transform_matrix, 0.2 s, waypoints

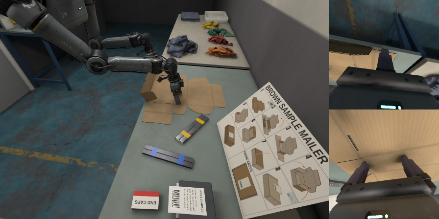R 642 -71 798, 27 0 -96, 0 100 0, 94. L 438 246 816, 28 0 -96, 0 100 0, 0. Base. Camera 654 -819 1394, -10 72 -69, 99 13 0
right matrix: -0.964 -0.004 0.265 0.642 -0.004 1.000 0.001 -0.071 -0.265 0.000 -0.964 0.798; gripper: 0.094
left matrix: -0.960 -0.004 0.281 0.438 -0.004 1.000 0.000 0.246 -0.281 -0.002 -0.960 0.816; gripper: 0.000
base: 0.000 0.000 0.000

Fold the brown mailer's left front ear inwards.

right matrix: -0.966 -0.004 0.258 0.635 -0.004 1.000 0.001 -0.073 -0.258 0.000 -0.966 0.780
left matrix: -0.961 -0.001 0.277 0.401 -0.001 1.000 0.001 0.223 -0.277 0.000 -0.961 0.810
